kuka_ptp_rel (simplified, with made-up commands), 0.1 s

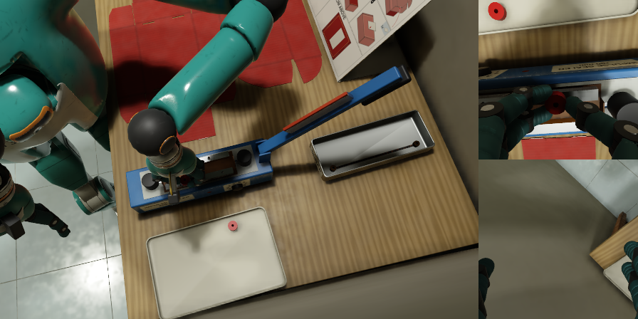R joints 121 41 -83 110 101 -107 -18, 391 -91 283, 21 -43 -88, -27 84 -48, 126, tips 0 -75 146, 12 74 147, -12 74 147. L joints 72 63 -62 125 -99 90 -44, 370 181 99, 1 0 -100, -50 -87 -1, 11, tips 0 14 145, 12 -14 147, -12 -13 146. Torso joints 474. Base. Camera 643 172 829, -30 17 -94, 58 81 -5

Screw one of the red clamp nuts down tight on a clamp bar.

L: PTP_REL {A1 0.28, A2 0.12, A3 -0.44, A4 -0.02, A5 0.07, A6 -0.35, A7 -11.46}
L: GRIP(0.0)
